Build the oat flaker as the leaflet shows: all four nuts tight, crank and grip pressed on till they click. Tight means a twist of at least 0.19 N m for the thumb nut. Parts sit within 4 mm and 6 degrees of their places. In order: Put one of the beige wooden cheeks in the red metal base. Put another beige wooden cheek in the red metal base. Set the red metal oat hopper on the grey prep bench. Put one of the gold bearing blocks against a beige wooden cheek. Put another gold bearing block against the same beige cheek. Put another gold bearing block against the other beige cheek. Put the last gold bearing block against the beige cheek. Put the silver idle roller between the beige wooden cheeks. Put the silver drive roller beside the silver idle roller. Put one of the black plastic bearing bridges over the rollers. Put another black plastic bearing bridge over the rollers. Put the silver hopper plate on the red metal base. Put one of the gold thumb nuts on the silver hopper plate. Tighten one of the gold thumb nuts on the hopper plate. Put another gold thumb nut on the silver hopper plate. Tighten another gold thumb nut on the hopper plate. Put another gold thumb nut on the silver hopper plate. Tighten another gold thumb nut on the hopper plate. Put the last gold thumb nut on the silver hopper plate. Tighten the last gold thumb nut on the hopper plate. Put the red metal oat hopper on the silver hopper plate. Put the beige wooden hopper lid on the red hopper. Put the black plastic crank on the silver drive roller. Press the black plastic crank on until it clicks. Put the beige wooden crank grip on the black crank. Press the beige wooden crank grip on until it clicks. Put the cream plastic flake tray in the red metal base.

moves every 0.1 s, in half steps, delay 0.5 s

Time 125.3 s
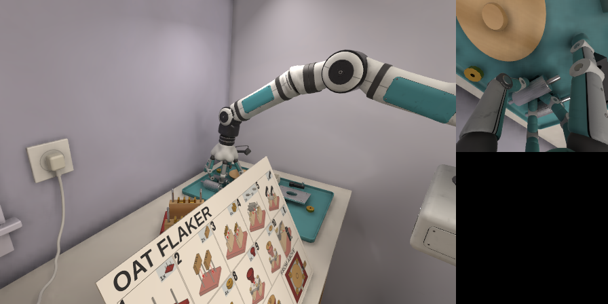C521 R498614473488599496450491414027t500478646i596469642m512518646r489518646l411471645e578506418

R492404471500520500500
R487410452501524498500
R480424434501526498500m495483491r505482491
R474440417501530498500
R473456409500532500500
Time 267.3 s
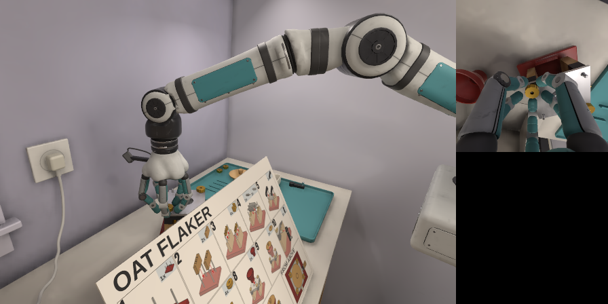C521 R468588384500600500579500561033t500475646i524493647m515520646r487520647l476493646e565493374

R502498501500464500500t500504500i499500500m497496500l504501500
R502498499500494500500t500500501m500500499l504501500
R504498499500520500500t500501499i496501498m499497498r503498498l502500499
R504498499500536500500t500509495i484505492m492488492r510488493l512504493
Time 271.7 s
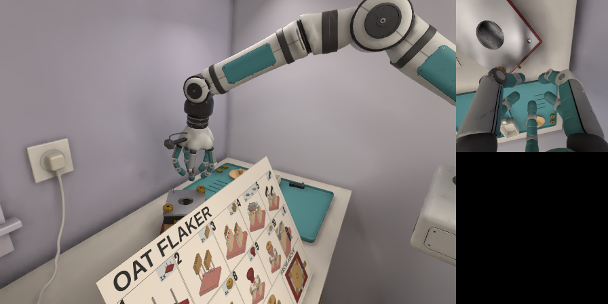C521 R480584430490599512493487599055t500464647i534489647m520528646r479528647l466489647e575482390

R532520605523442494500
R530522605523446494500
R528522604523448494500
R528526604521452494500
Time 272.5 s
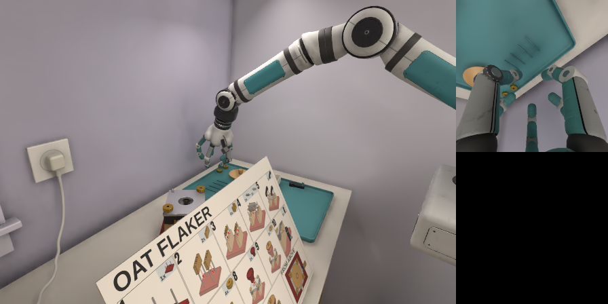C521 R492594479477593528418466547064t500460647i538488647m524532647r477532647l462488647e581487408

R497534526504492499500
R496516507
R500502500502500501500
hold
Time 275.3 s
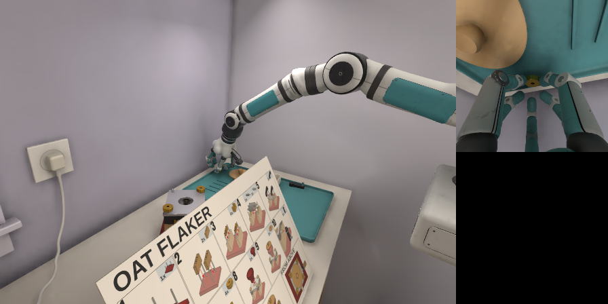C521 R494610501474591533408466520031t500472646i528495647m513518644r487517644l479493644e580506421

R496462405495444480500
R496466405495440480500
R498470408493438481500
R497472412492436483500
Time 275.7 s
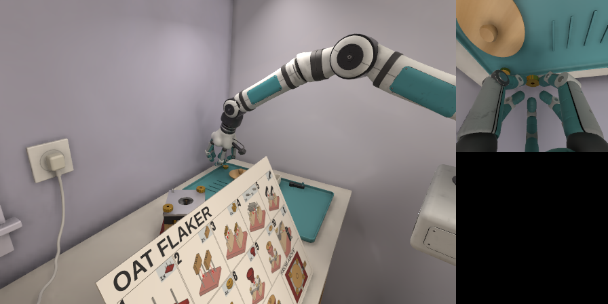C521 R493597486476594526403477494032t500472646i528495647m513518644r487517644l479493644e581494415

R497474416492436485500
R497476418491436489500
R498476420490436491500
R498478420488436492500
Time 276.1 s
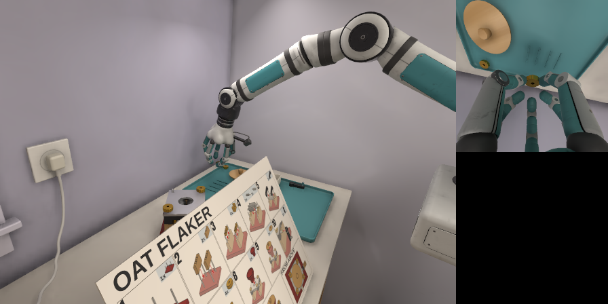C521 R492591468481597514410488458032t500472646i528495647m513518644r487517644l479493644e581486407

R496478420487436494500
R496478420488434497500
R498478420487434500500
R499478418485436502500
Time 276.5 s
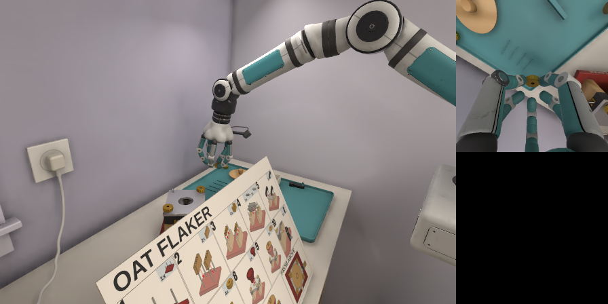C521 R491586447487599499443492418032t500472646i528495647m513518644r487517644l479493644e581482402

R497480416484438504500
R496480413484436506500
R498480408483436508500
R497480403482438511500
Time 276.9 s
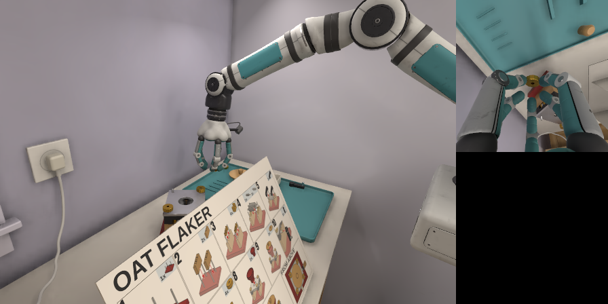C521 R490582431492599487482485403032t500472646i528495647m513518644r487517644l479493644e580480397

R498482399482442511500
R498486401482446511500
R497498403484454512500
R498512414486464511500
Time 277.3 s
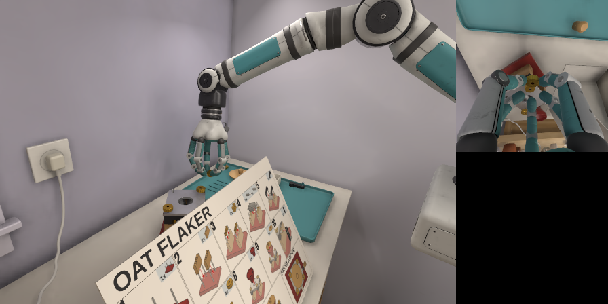C521 R489578412498596473528475408032t500472647i528495647m513518644r487517644l479493644e578480393

R499524446490476507500
R502532478494488505500
R503520497
R502506501
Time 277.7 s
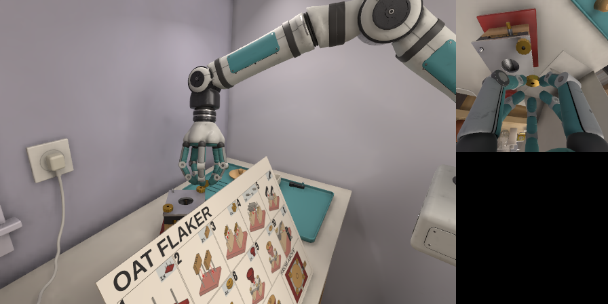C521 R488576390503592462564469430032t500472647i528495647m513518644r487517644l479493644e577479386

R502498501
hold
R504496501498500499500
R503498503
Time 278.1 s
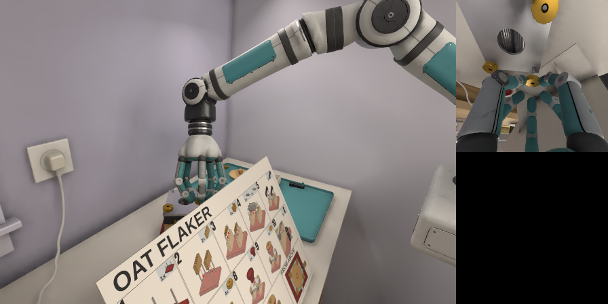C521 R488582383505591458573468439032t500472647i528495647m513518644r487517644l479493644e574481385

R503500505496498499500
R503500503
R504502501
R502504499
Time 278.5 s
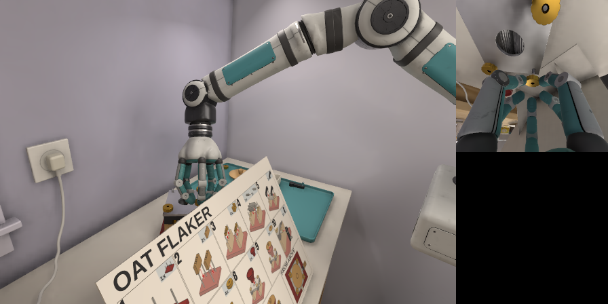C521 R488582383505590457573467440032t500472647i528495647m513518644r487517644l479493644e574481385

R502506499
R502506501
R504506501
R504506501
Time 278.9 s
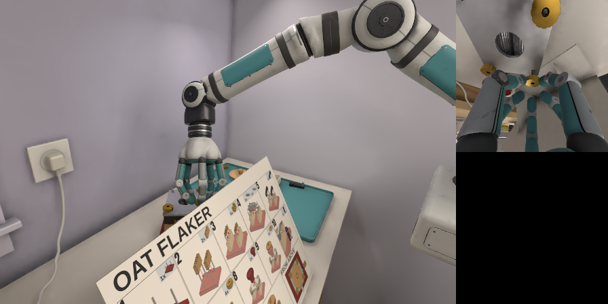C521 R488582383506590456573466441032t500472647i528495647m513518644r487517644l479493644e574482385

R504506501
hold
hold
hold
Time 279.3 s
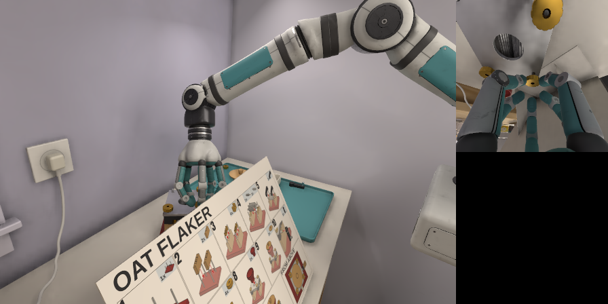C521 R488584383506590456573466441032t500472647i528495647m513518644r487517644l479493644e573483386

Rt500502499i496498499
Rt500501500i500501500
Rt500499500i501500500m500501500r500501500l499500500
Rt500499500i501499500m501501500r499501500
Rt500498500i501498500m501502500r499502500l498499500
Ri501498500m502502500r498502500l498499500
R502498499t500495500i505497500m504505501r496505501l494498501
Rt500490500i507495500m507509502r493510502l489497502
Rt500492500i506495500m507509502r493510502l489496502
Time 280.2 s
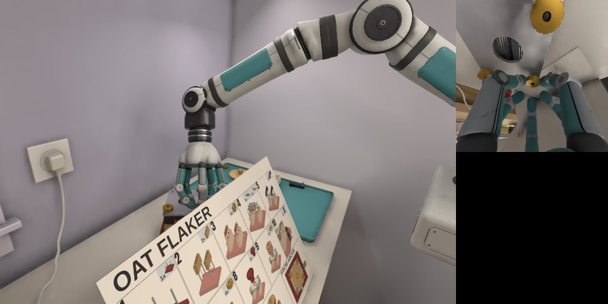C521 R488585384506590456573466441034t500470647i529495646m514519644r487518644l478493644e573484386

Rt500496499m505507501r495508501l491497501
Rt500501500m503504501r497505501l495498501
Rt500501500i501499500
Rm501502500
Rl499500500
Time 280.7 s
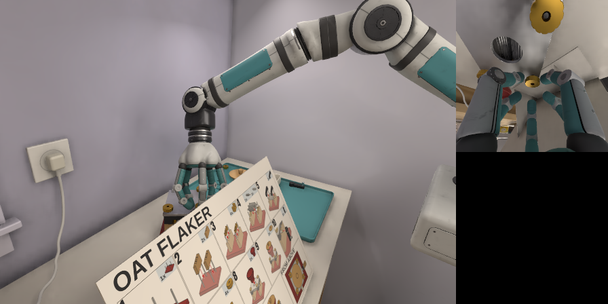C521 R488585383506590456573466441055t500461647i535490646m520527646r480527646l468490646e573484386

Rm500501500
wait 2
R502484501504498501500t500503500i497501500m498498500r502497500l503501500
R503472503512494503500t500507500i493502500m496495500r504494500l506502500
R503478505526484510500t500510500i490503500m495492500r506491500l509503500
R502492507540474514500t500511500i489503500m494491500r505494500l511503500
R502500507546470513500t500505500i495501500m497496500r504495500l504501500
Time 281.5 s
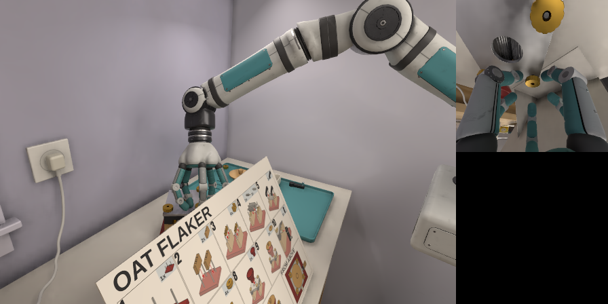C521 R488585383506590456573466441060t500462647i536489647m522531646r478530647l464489646e573484386

R503502505545470511500t500504500i495501500m497496500r503496500l505501500
R501506504533478508500t500502499i496501499m498497499r503496499l503501499
R501508502522486504500t500505498i493502497m496495497r504494497l506502497
Rt500501500i499500500m499499500r500499500l501501500
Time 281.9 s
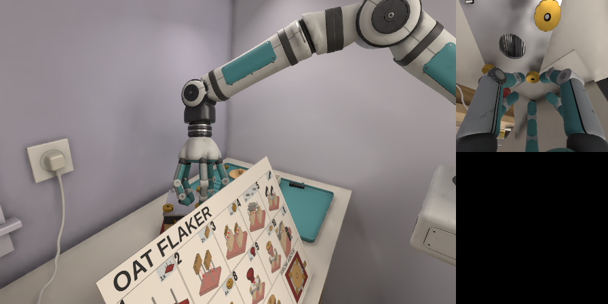C521 R488582385504595469579478443045t500470647i529491647m519526647r482524647l470491646e576478381

R504500499504498501500t500501500i498501499m499498500r502498499l502501500
Rt500502499i497501499m498497499r502497498l503501499
Rt500499501i502500501m501501501r499501501l498499501
R502500501t500500501i501500501m500501501r499501501l499500501
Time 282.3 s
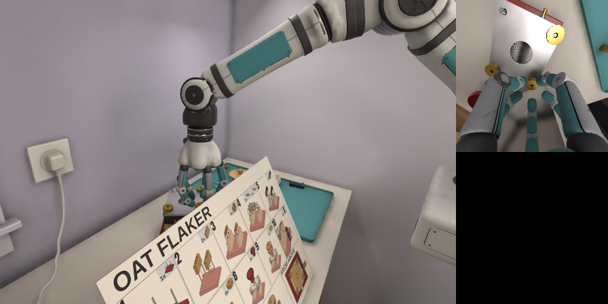C521 R488584387501600498590499457031t500476646i522493646m514520646r487519646l477492646e577475375

R502512499500494500500t500502501i499500502m499499502r501499502l501500502
R502524499500488500500t500505500i497501501m498497501r502497501l503501501
R502518499t500505500i496501500m497496500r503496500l505501500
Rt500501500i495502500m497495500r503496500l506502500
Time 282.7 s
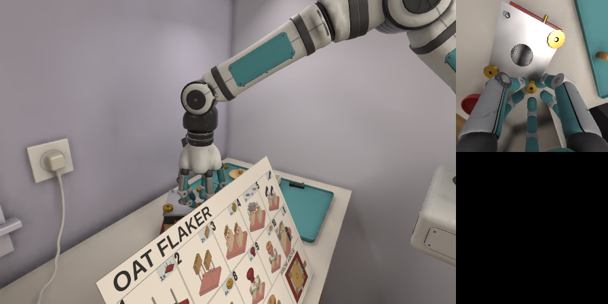C521 R488584387500600500590500457027t500478645i520494645m513518645r488516645l479493645e578474374

R504498499499500502500t500499500i497501500m497495500r500499500l505502500
R502498499499504502500t500503499i497501498m498497498r502497498l503501498
R502500501500534500500t500507497i493502495m496495495r505493495l507502495
R502500501500566500500t500510495i489504493m493492493r507490493l510504493
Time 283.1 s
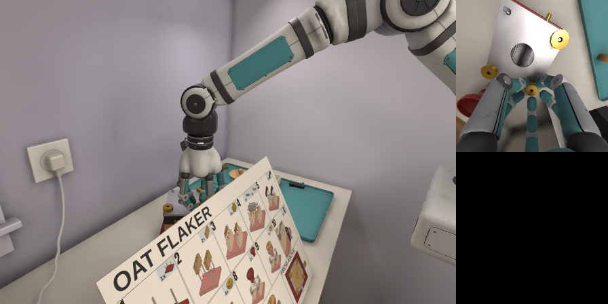C521 R488588386501600500593500462024t500480647i519494647m512517647r488516647l480494647e576476374

R502498499500588500500t500507496i491503495m494493495r506492495l508502495
R504496499500600500500t500507497i490504495m493492495r506491495l509502496
R504496499500606500500t500508496i489504494m492491494r506490494l510502495
R504496501500606500500t500509496i488505494m492490494r507489494l511503494
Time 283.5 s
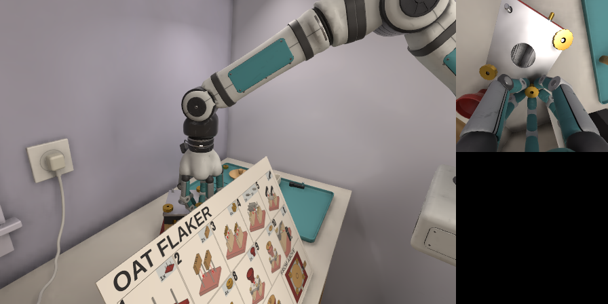C521 R488588386500600500588500453022t500481647i518494647m512515647r489515647l482494647e576476374

R502496501500606500500m492491494l512503494
R502496501500606500500i489505494
R502496499500606500500r508489493
R504496499500606500500
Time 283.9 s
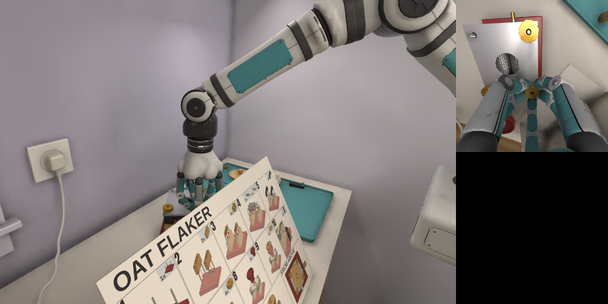C521 R488588386500600500537500407021t500481646i518494646m511515646r489515646l482494646e577476374

R504496499500606500500
R504498499500606500500
R504498499500606500500
R504496501500606500500
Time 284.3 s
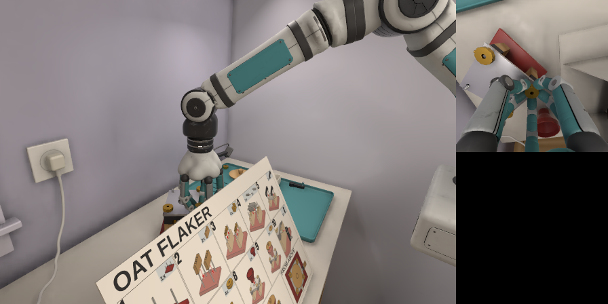C521 R488588386500600500470500405021t500482646i517494646m511515646r489515647l482494646e576476374

R502496501500606500500
R502496499500608500500
R504496499500608500500
R504498499500606500500
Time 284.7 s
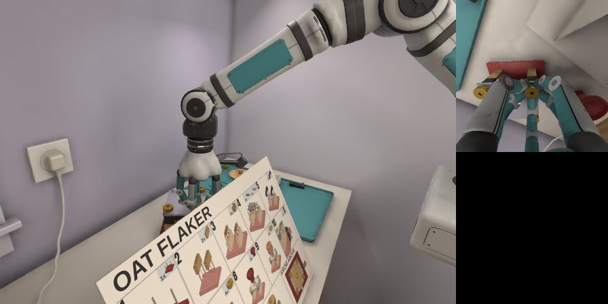C521 R488588386500600500411500454021t500482646i517494646m511515646r489515647l482494646e576476374

R504496499500606500500
R502496499500606500500
R502496501500606500500
R504496501500606500500
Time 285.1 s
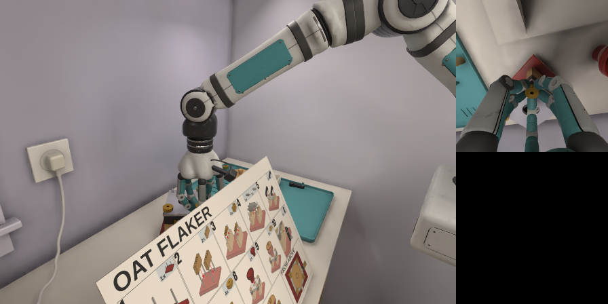C521 R488588386500600500408500540021t500482646i517494646m511515646r489515647l482494646e576476374

R504496499500606500500
R502496499502606501500
R502498499502606501500
R504496499499606502500
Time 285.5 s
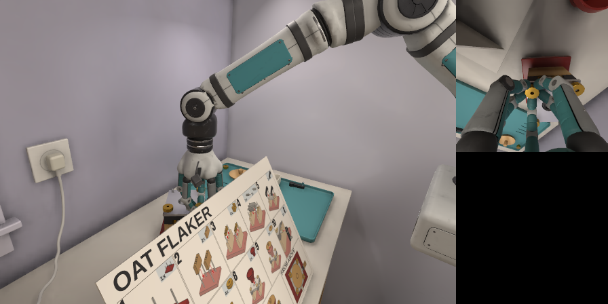C521 R488588386501600500455500589021t500482646i518495646m511515646r489515647l483494646e576476374

R504496501499606502500
R504498501500606500500t500508496i489504494r508489493l510502494
R502496499500600500500t500504498i495502497m496495497r504495497l505501497
R502496499500590500500t500500499i500501500m500501500r500500501l500501500
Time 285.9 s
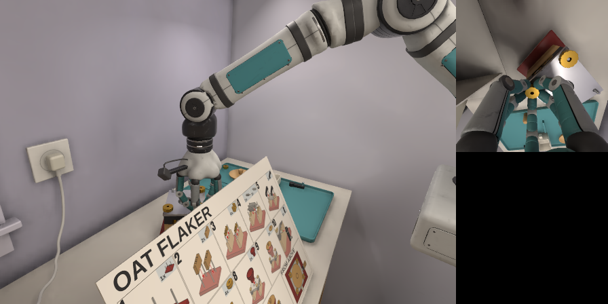C521 R488588386501600500531499595021t500482646i518494646m511515646r489515647l483494646e576476374

R504496499500564500500t500499500i501500500r499500500l499500500
R504498501500528500500m500501500r499500500
R504498501500506500500t500499500i501500500r499501499l499499500
Rt500499500m501501500l499499500
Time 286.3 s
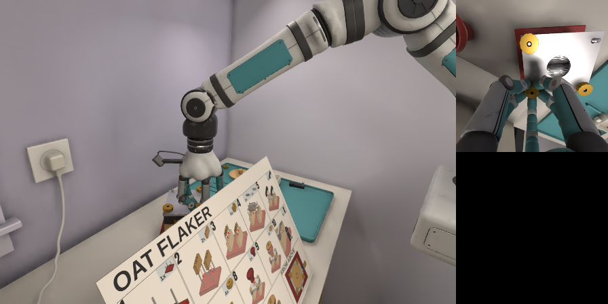C521 R488588386500600500592500538021t500482646i518494646m511515646r490515647l483494646e576476375

Rt500496500i504500500m502503500r498503500l496498500
Ri503500499r498503500
Rr498503500l498499500
R502498501i501499500l499500500
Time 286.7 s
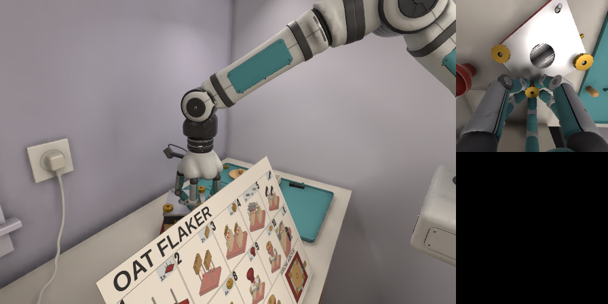C521 R488588386500600500599500510025t500479647i520493647m512517647r488516647l481494647e576476375

Rr499501500
hold
hold
R502498501500466500500
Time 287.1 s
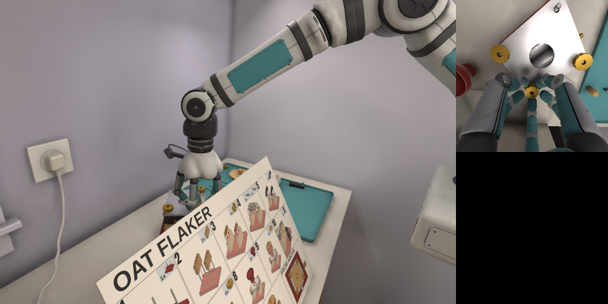C521 R488588386500600500599500511032t500476647i523493646m514519647r486520647l478493646e576476375

R502498501500432500500
R502498501499410502500
R504496501499400502500
R504496501500396500500
R502498499500394500500
R502498499500394500500
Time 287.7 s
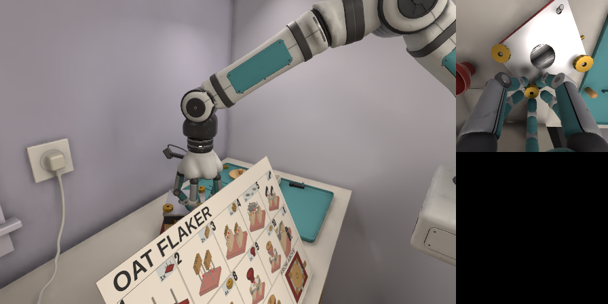C521 R488588387501600500596500527032t500476647i523492647m514519647r486520647l478493646e576476375

R502498501498394499500
R504496501498394499500
R504498501499394502500
R502498499499394502500
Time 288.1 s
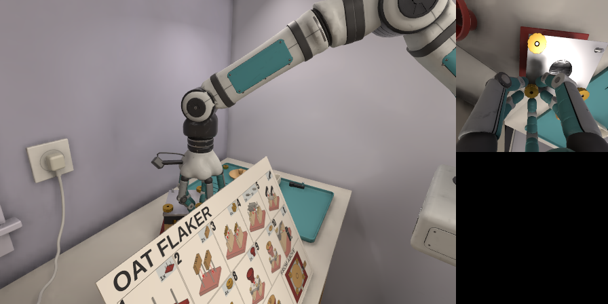C521 R488588387500600500545500590032t500476647i523492647m514519647r486520647l478493646e576476375

R502498499500394500500
R502498501500394500500
R502496501500394500500
R502496501500394500500
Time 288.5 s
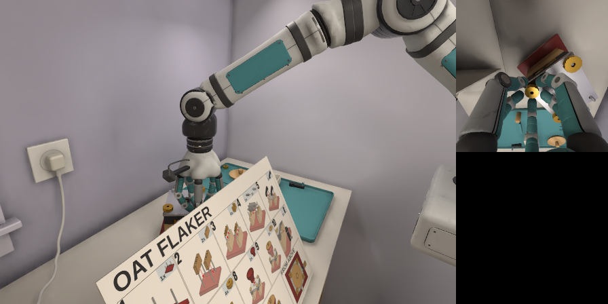C521 R488588387501600499478501597032t500476647i523492647m514519647r486520647l478493646e576476375

R502498499500394500500
R502498501500394500500
R504498501500394500500
R504498501498394499500
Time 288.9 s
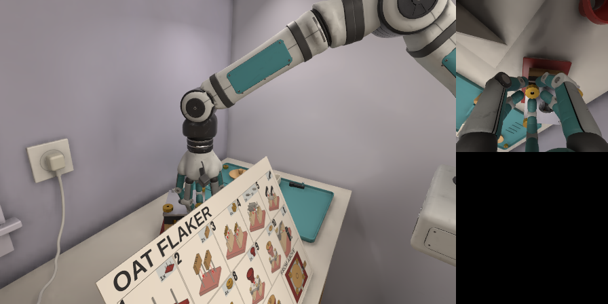C521 R488588387501600500410501544032t500476647i523492647m514519647r486520647l478493646e576476375

R502498499498394499500
R502496501499394502500
R502496501499394502500
R504496501500394500500
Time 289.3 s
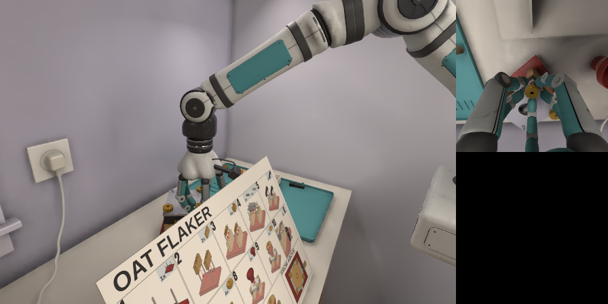C521 R487588387501600500403501477032t500476647i523492647m514519647r486520647l478493646e576476374

R504498499500394500500
R502498499500394500500
R502498499499394502500t500501500i499500500m499499500r501499500l501500500
R502498501499394502500t500505500i496501500m497496500r503496500l504501500
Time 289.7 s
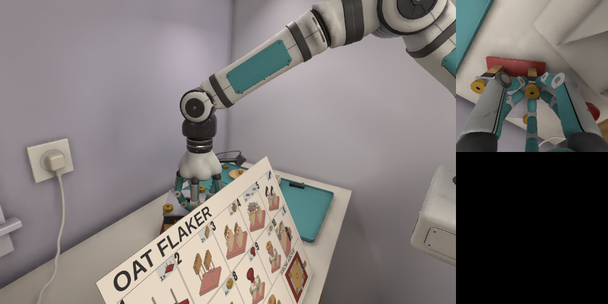C521 R487588387500600500447500415032t500476647i523492647m514519647r486520647l478493646e576476375

R504496501500394500500i495502500m497495500
R504496501500402500500t500505500i495502500m497495500r503495500l504501500
R502498501500412500500t500505500i495502500m496495500r503495500l505502500
R502498501499438502500t500501500i495502500m499499500r501499500l501500500
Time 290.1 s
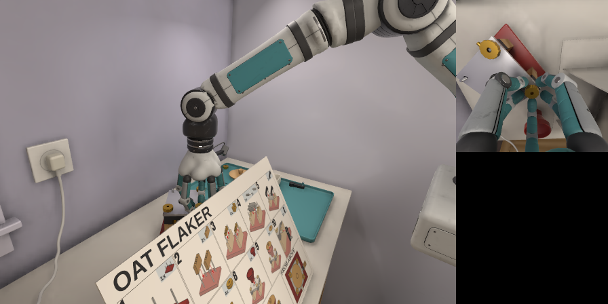C521 R488588386500600500532500405032t500476647i523492647m514519647r486520647l478493646e576476374

R502498499499470502500t500503498i497501498m497496497r503497497l503501498
R504500499500514500500t500506496i492502495m494491494r506493494l507503495
R502500499500554500500t500509495i489503493m493488493r508490493l511505494
R502498501500582500500t500507497i492503496m494491495r506492496l508503496
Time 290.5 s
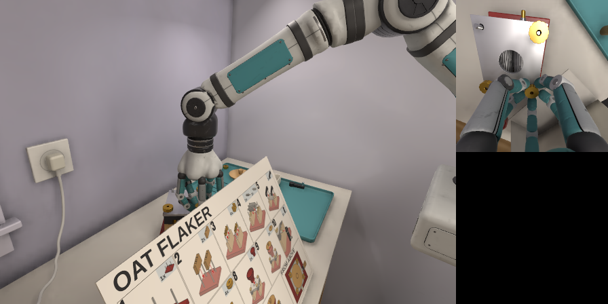C521 R488588387500600500587500451023t500481647i519494647m511516648r488516648l481493647e576476374

R502496501500596500500i492503496r506492496l508503496
R502496501500604500500t500508496i490504494m492490493r507490494l510503495
R502498501500606500500t500509495i488505493m491489492r508489493l511503494
R502498501500606500500
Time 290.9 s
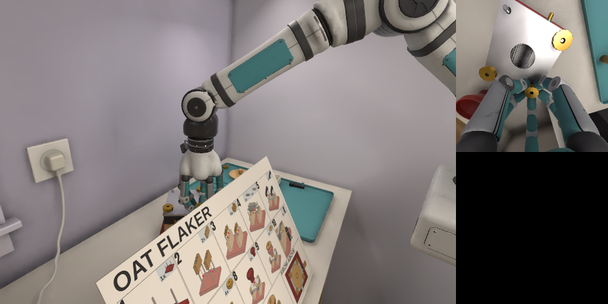C521 R488588387500600500584500446021t500481646i517494646m511515647r489515646l482494646e576476374

R502496501500606500500i489505494m491489493
R502496501502606501500r507489494
R502496501502606501500
R502496501500606500500
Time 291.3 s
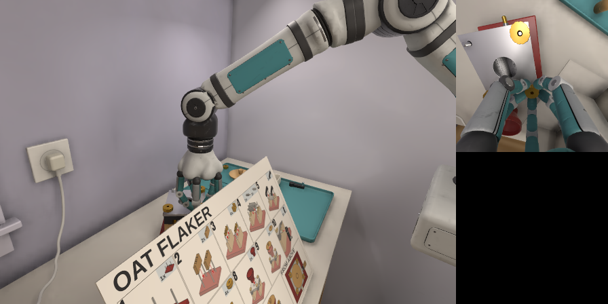C521 R488588386500600500535500406021t500482647i517494646m511515647r489515647l482494646e576476374

R502496501500606500500
R502496501500606500500
R504498501500606500500
R504498501500606500500
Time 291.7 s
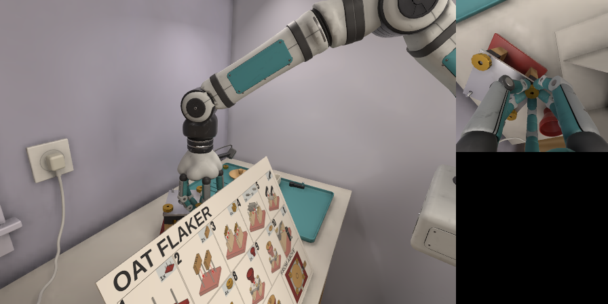C521 R488588386500600501458501409021t500482646i517494646m511515647r489515647l482494646e576476374

R504496501500606500500
R504496501500606500500
R504496501500608500500
R504496501500608500500
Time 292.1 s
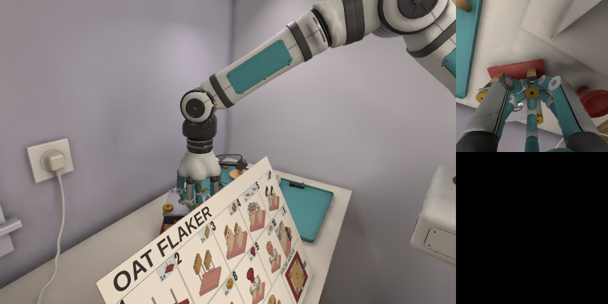C521 R488588386501600500403501474021t500482646i517494646m511515647r489515647l482494646e576476374

R504498501500606500500
R504498501500606500500
R504496501500606500500i489506493l510503495
R504496501500606500500
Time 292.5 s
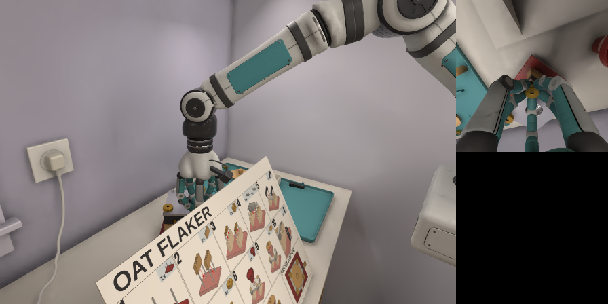C521 R488588386501600500409501542021t500482646i517494646m511515647r489515647l482494646e576476375

R504498501500606500500
R504496501500606500500
R504496501500606500500
R504498501500606500500
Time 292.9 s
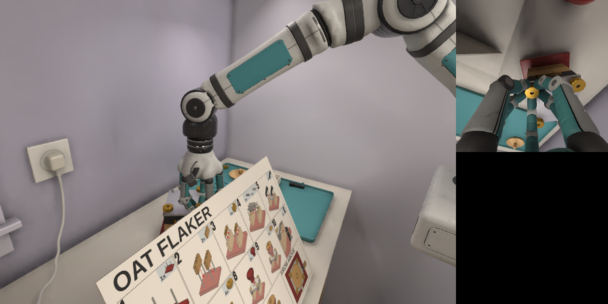C521 R487588386500600499466501594021t500482646i517494646m511515647r489515647l483494646e576476375

R504496501500606500500
R502496499500604500500t500506497i493504496m495493496r505493496l507502497
R502498499500594500500t500501499i498501499m499498499r501498499l502501499
R502496501500576500500t500499500i501500500m501500500r500501500l499500500
